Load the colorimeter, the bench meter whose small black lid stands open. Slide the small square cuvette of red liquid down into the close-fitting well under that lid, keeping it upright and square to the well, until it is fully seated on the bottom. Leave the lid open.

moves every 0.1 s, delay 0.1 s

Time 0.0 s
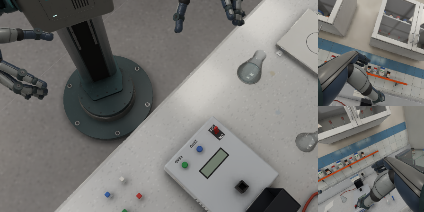C571 R447636318590543503509486401093t515490622i521603619m504605623r487605619l472601598e325662349 L521632337495525403420556518093t515510622i521397619m504395623r487394619l472398598e546678451

hold
Lm500501500
Li498500500m500515501r500508502l500502501
Li496500500m500539494r500536501l501519507
Li495500500m501557477r501558485l504543503
Lm502550466r503560464l508560482
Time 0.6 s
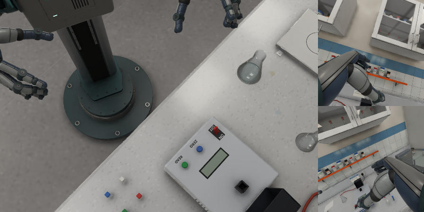C571 R447636318590543503509486401093t515490622i521603619m504605623r487605619l472601598e325662349 L521632337495525403420556518085t515510622i518397619m504423621r487418622l472410603e546678451

Lm502529471r504538462l509548467
Lr503515473l506525471
Lm501503494r501502490l503506487
Lt500499500i500501500r500501495l502502494
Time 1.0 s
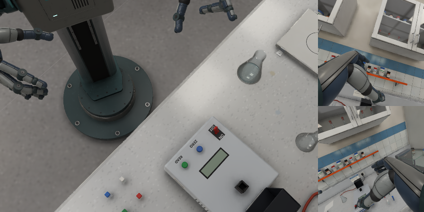C571 R447636318590543503509486401093t515490622i521603619m504605623r487605619l472601598e325662349 L521632338495525403420556518065t515510622i516397619m506463589r491468582l481467575e546678451

L499505496501500500500t500488500i499511503r500501497
L496512491502501500500t500488500i499510503
L493521484504501501500t500489500
L491529478506502502500t500488500i500510502
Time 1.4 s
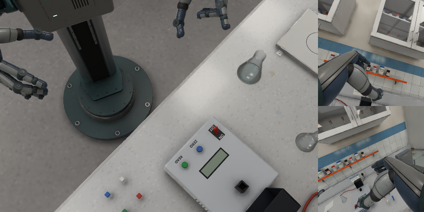C571 R447636318590543503509486401093t515490622i521603619m504605623r487605619l472601598e325662349 L520635335495527404420556520050t515499622i515406621m507463587r491468579l482468571e546678450

L489536472508503502500t500489500i500511502
L488541469510503502500t500491500i500512501
L488543468511503503500t500494500i500506501
L488542468512504503500t500496500i500504500
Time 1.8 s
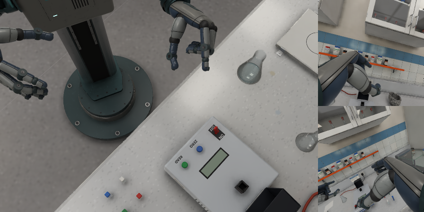C571 R447636318590543503509486401093t515490622i521603619m504605623r487605619l472601598e325662349 L515652323490539408419550530032t515488622i515419623m507463587r491468579l482468571e547673444

L487542468512504503500t500496500i500503500
L487542468513504503500t500501500i500506500m500501499r500500498
L487544467514505503500t501486497i502521497m500502496r500501496l501500497
L488543468514505503500t500498499i500503500m500500499r500500499l500499500
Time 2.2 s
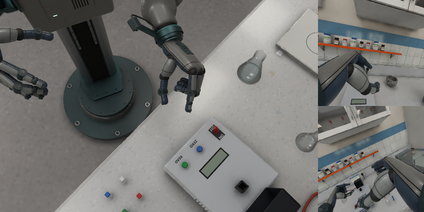C571 R447636318590543503509486401093t515490622i521603619m504605623r487605619l472601598e325662349 L509671309482555418419539544025t515484622i515424623m507464587r491468578l482468570e547666432

L488543469514504504500i499494500m500499501
L488543469513504503500t499505501e493495464
L487543469513505503500t500503501
L487543470513504503500l501500501
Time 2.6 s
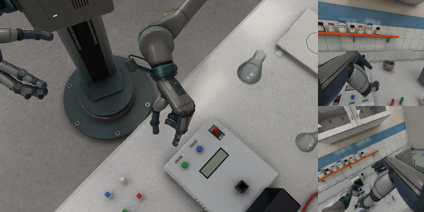C571 R447637318590543503509486401093t515490622i521603619m504605623r487605619l472601598e325662349 L503691295473569432421524556023t515482622i515423623m507463587r491468578l481467570e544662417

L487544470512504503500
L487545470511504503500
L487546471511504503500
L488546473510503502500e484513464
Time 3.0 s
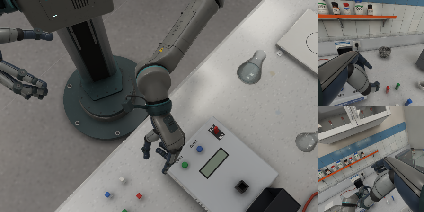C571 R447636318590543502509486401093t515490622i521603619m504605623r487605619l472601598e325662349 L497711283466578448424509564025t515483622i515423623m507463587r491468578l482468571e539662400

L488545475508502502500
L488543478505502501500
L490535483502501501500
L493526489
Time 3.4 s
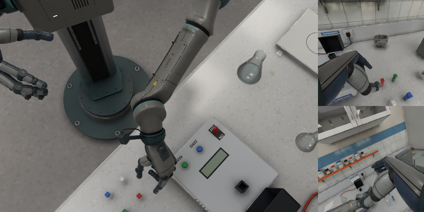C571 R447637318590543503509486401093t515490622i521603619m504605623r487605619l472601598e325662349 L492731273462583458426500567025t515483622i515423623m507463587r491468578l482468571e532668385

L496515494500500500500
L498509497
L500504498
L500502499
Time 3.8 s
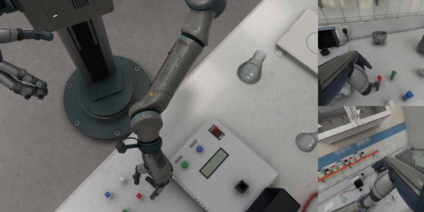C571 R447636318590543503509486401093t515490622i521603619m504605623r487605619l472601598e325662349 L490737270462583458426500567025t515483622i515423623m507463587r491468578l482468571e529671381

hold
hold
L499501500t500498500i500501500
L496507499t500487500i501512500
L493513496
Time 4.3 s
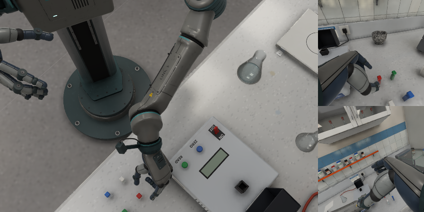C571 R447636318590543503509486401093t515490622i521603619m504605623r487605619l472601598e325662349 L490737270462582458426500567024t515482622i515423623m507463587r491468578l482468571e528672380

L492516494t500488500i501513499
L492515494t500490500
L494512495t500497500
L496507497t500496499i500504499
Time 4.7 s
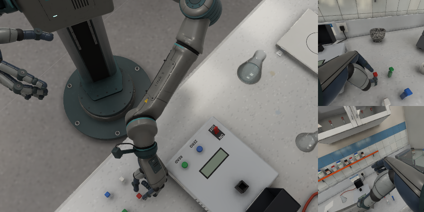C571 R447637318590543503509486401093t515490622i521603619m504605623r487605619l472601598e325662349 L487743268462583458426500567002t515468622i516437622m507463587r491468578l482468571e526675377

L499503499t500499499i500501500
Lt501494498i501506499m500501498r500501498l501500499
Lt501489496i502511497m500502496r500501496l501501496
Lt501488496i502513497m500502496l502501496
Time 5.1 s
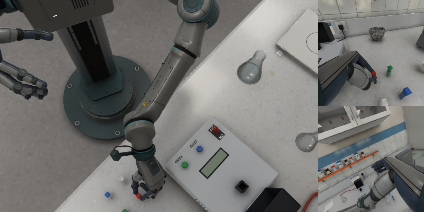C571 R447636318590543503509486401093t515490622i521603619m504605623r487605619l472601598e325662349 L486745267462582458426500567000t515465622i516439622m507464587r491468578l482468570e525676376

Lt501487495i502513496m500502496r500501496l502501496
Lm500502496r500501496l502500496
Lm500502496r500501496l501501496
Lm500501496r500501496l501501496
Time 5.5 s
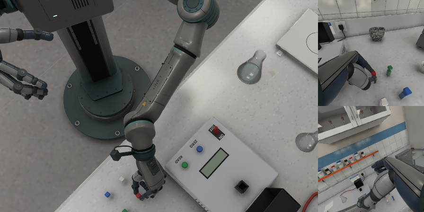C571 R447636318590543503509486401093t515490622i521603619m504605623r487605619l472601598e325662349 L486745267462582458426500567000t515464621i517441622m507466581r492470574l483469565e525676376

Lm500501496r500501496l501501496
Lm500501496r500501496
L500499500m500501496r500501496l500500498
L500492500m500501496r500501496e503499503
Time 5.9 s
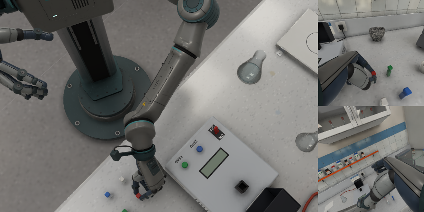C571 R447636318590543503509486401093t515490622i521603619m504605623r487605619l472601598e325662349 L486745267462582458426500567000t515464621i517441622m507468576r492471569l484470559e525676376

L500482500
L501471500m500500497r500500496l500499499
L503461500
L510455500
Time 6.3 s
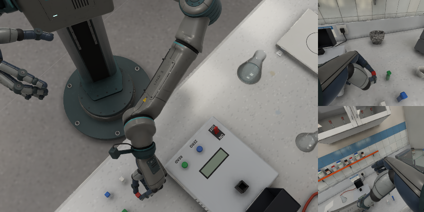C571 R447637318590543503509486401093t515490622i521603619m504605623r487605619l472601598e325662349 L486736267462582458426500567000t515464621i517441622m507468572r492472565l483470557e525673377

L519454501t502487496m500499498r500499498e509483515
L532460502
L542468504
L548480504501499501500
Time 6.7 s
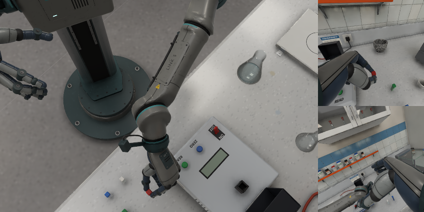C571 R447637318590543503509486401093t515490622i521603619m504605623r487605619l472601598e325662349 L497718268462582458426500567000t515464622i517441622m507467570r492471564l483469557e529665383

L553487504e515504517
L554494504e515509516
L555497505e513509514
L555499505500499500500e511510512
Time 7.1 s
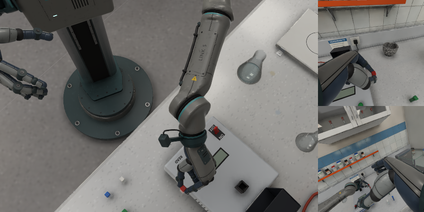C571 R447636318590543503509486401093t515490622i521603619m504605623r487605619l472601598e325662349 L519712270462583459425499567000t515464622i517441622m507467570r492471564l483469557e535666391

L555502505e509511509
L555505504501499499500e506511506
L553506504e505514503
L547509504
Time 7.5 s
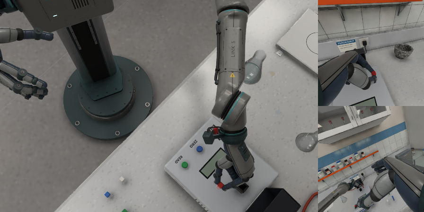C571 R447636318590543503509486401093t515490622i521603619m504605623r487605619l472601598e325662349 L543713272462583459425499566000t515464622i517441622m507467570r492471564l483469557e539670395

L539510504
L527509502
L516508501
L507506500
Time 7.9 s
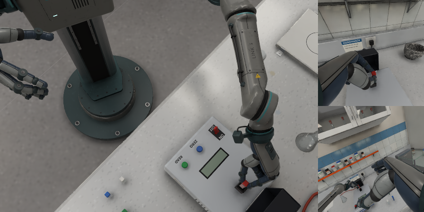C571 R447637318590543503509486401093t515490622i521603619m504605623r487605619l472601598e325662349 L558718273462583459425498566000t515464622i517441622m507467570r492471564l483469557e540675395

L502503500
L500502500
Lt503487495l501500500
hold
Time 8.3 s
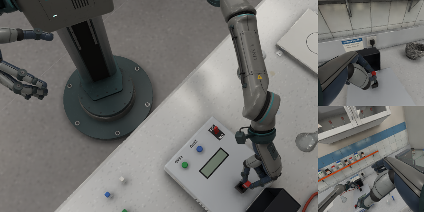C571 R447636318590543503509486401093t515490622i521603619m504605623r487605619l472601598e325662349 L559719273463583459425499566000t515464622i517441622m507467570r492471564l483469557e540676395

hold
L500501500501500501500
L501503499502500504500
L501504498502500505500
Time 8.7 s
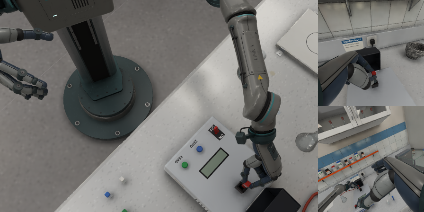C571 R447636318590543503509486401093t515490622i521603619m504605623r487605619l472601598e325662349 L559719273461583459425497566000t516464622i517441622m507467570r492471564l483469556e540677395

L500505498
L500505500
L500506501
L500505500
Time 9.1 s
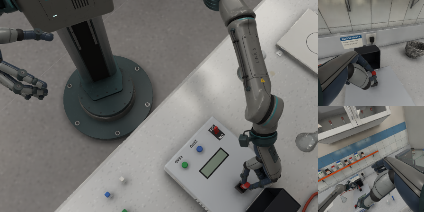C571 R447637318590543503509486401093t515490622i521603619m504605623r487605619l472601598e325662349 L559721273459582460425494566000t516464622i517441622m507467570r492471564l483469556e539678393

L500506500
L500506500
L500505500
L500505500
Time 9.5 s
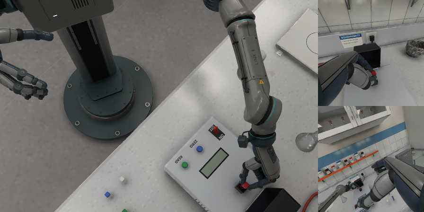C571 R447637318590543503509486401093t515490622i521603619m504605623r487605619l472601598e325662349 L559724273459582460425493565000t516464622i517441622m507467570r492471564l483469556e539679393

L500505500
L500506500
L500506500
L500505500
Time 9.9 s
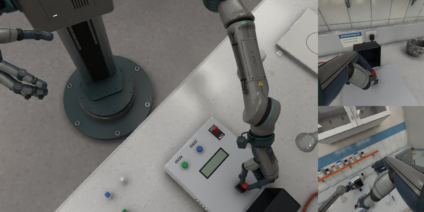C571 R447636318590543503509486401093t515490622i521603619m504605623r487605619l472601598e325662349 L559726273459582460425494566000t516464622i517441622m507467570r492471564l483469556e539680393

L500505500
L500504500
L500500500
hold
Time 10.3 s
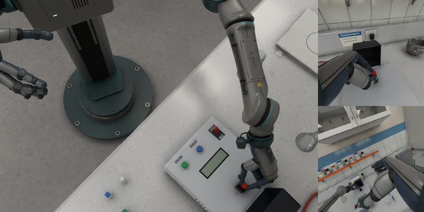C571 R447636318590543503509486401093t515490622i521603619m504605623r487605619l472601598e325662349 L559727273459582460425494566000t516464622i517441622m507467570r492471564l483469556e539680393

hold
hold
hold
L500500500
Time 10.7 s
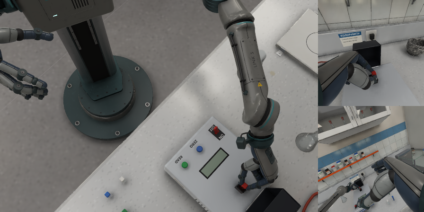C571 R447636318590543503509486401093t515490622i521603619m504605623r487605619l472601598e325662349 L559727273459582460425494565000t516464622i517441622m507467570r492471564l483469556e539680393

Lt501490496i501509497
Lt500497499i500503499
Lt500501500i500499500r500500499
Lt500503500i500497501r500500499
Lt500505500i500496501r499500500
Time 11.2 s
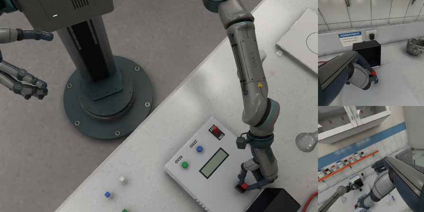C571 R447636318590543503509486401093t515490622i521603619m504605623r487605619l472601598e325662349 L559727273459582460425494565000t516465622i516440622m507467570r493471564l483469556e539680393

Lt499518500i499482501m500500506r500501505l500501505
Lt499523500i499478501m500500509r499499510l500500509
Lm500498508l500500506
Lm500499505l499498509
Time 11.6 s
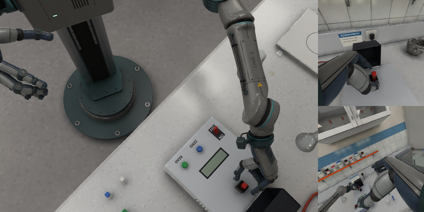C571 R447637318590543503509486401093t515490622i521603619m504605623r487605619l472601598e325662349 L559727273459582460425494565025t515484622i515420623m507467577r492471571l483470563e539680393

Lm499497508r500499503
Lm499498508r500499503
L500499500r500499503
L501498501l501499502
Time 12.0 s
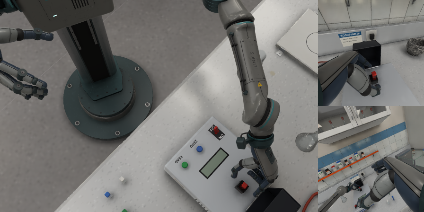C571 R447637318590543503509486401093t515490622i521603619m504605623r487605619l472601598e325662349 L559727273459582460425494565035t515490622i515416623m506465585r492469577l482468569e539680393

L502495502m500499501
L504491505
L505483509
L505475513
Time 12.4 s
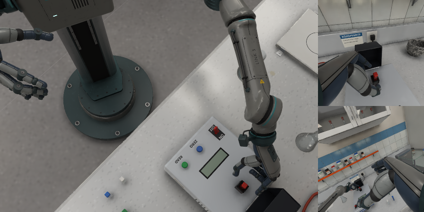C571 R447637318590543503509486401093t515490622i521603619m504605623r487605619l472601598e325662349 L560724274459582460425494565035t515490622i515416623m506464587r492469578l482468570e540679394

L502467518
L497464522
L490462525e509486530
L485464526e508489530
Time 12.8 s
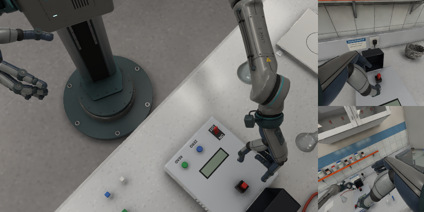C571 R447636318590543503509486401093t515490622i521603619m504605623r487605619l472601598e325662349 L560710283459582460424494565035t515490622i515416623m506464587r492469578l482468570e543673402

L482470524e506491527
L481476522e505494523
L484483517
L488489512500500501500
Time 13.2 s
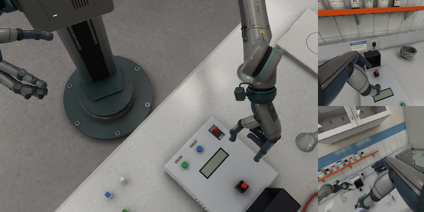C571 R447636318590543503509486401093t515490622i521603619m504605623r487605619l472601598e325662349 L552698293459582460424494565035t515490622i515416623m506464587r492469578l482468570e546669414

L493496506
hold
hold
hold
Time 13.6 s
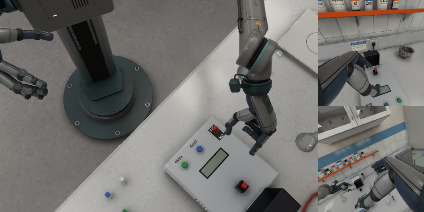C571 R447637318590543503509486401093t515490622i521603619m504605623r487605619l472601598e325662349 L550696295459582460424494565035t515490622i515416623m506464587r492469578l482468570e546668418

hold
L500499500
hold
hold
hold
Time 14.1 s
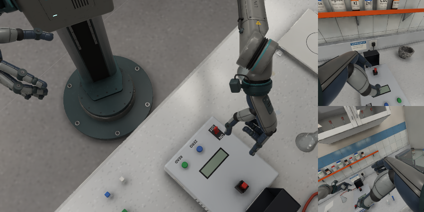C571 R447636318590543503509486401093t515490622i521603619m504605623r487605619l472601598e325662349 L550695295459582460424494565035t515490622i515416623m506464587r492469578l482468570e546668418

hold
hold
hold
hold
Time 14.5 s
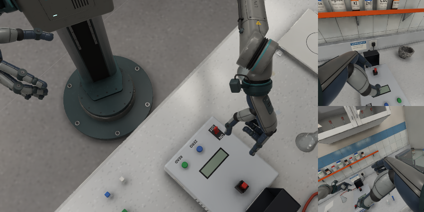C571 R447636318590543503509486401093t515490622i521603619m504605623r487605619l472601598e325662349 L550695295459582460424494565035t515490622i515416623m506464587r492469578l482468570e546668418

hold
hold
hold
hold
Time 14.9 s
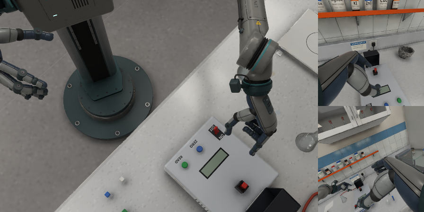C571 R447636318590543503509486401093t515490622i521603619m504605623r487605619l472601598e325662349 L550695295459582460424494565035t515490622i515416623m506464587r492469578l482468570e546668418

done
